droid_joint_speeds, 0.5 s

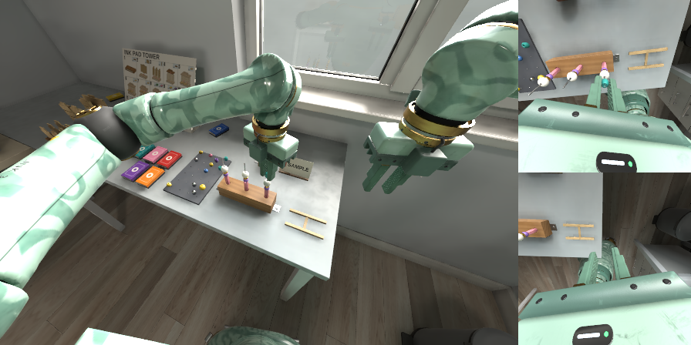R joints 136 47 -108 121 -100 102 -142, 440 -188 212, 0 1 -100, 0 -100 -1, 26. L joints 98 16 -75 98 133 -130 93, 493 30 153, 0 0 -100, -57 -82 0, 13. Torso joints 205. Base. Camera 205 11 476, 66 9 -74, 14 -99 0

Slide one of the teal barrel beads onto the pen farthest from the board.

[0.00, 0.00, 0.00, 0.00, 0.00, 0.00, 0.00, 0.76, -0.06, 0.00, -0.01, 0.00, -0.08, 0.03, -0.03, 0.92, 0.000, 0.000, 0.000, 0.000]
